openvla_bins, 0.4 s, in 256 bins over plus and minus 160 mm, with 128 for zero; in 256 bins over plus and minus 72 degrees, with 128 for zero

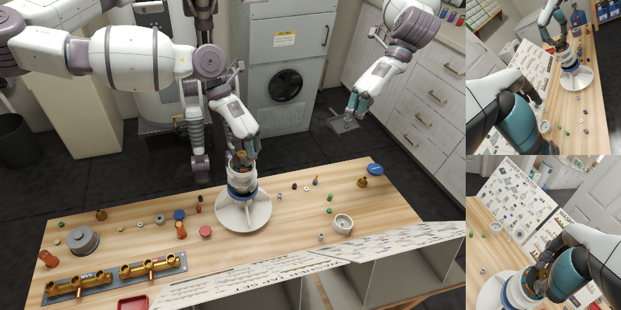R 27 -9 770, 2 69 72, 57 58 -58, 19, tips 22 38 153, 34 74 154, 9 80 154. L 367 -118 812, 2 69 72, 71 -52 48, 56, tips 21 -6 153, 21 -110 155, 9 -54 92. Camera 835, -2 -70 -72

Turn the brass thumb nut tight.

128 128 128 129 170 171 9 128 128 128 128 128 128 128 128 128 128 128 128 128 128 128 120 128 128 128 128 128 128 128 128 128
